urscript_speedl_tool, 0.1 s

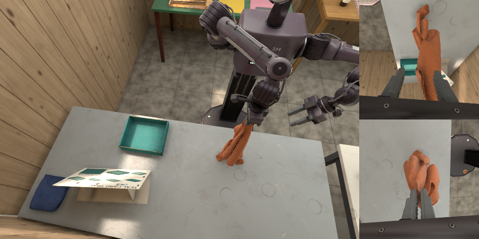R 265 738 383, 0 100 0, 17 0 99, 5. L 479 786 419, -62 78 -2, -16 -15 -98, 50. Base. Camera 1231, -2 88 47, 100 3 0

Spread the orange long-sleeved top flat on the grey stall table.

speedl(in_tool([0.000, 0.000, 0.000, 0.00, 0.00, 0.00]), a=5) # right
rq_move(255) # right
speedl(in_tool([0.000, 0.000, 0.000, 0.00, 0.00, 0.00]), a=5) # left
rq_move(139) # left
set_base([0.000, 0.000, 0.00])
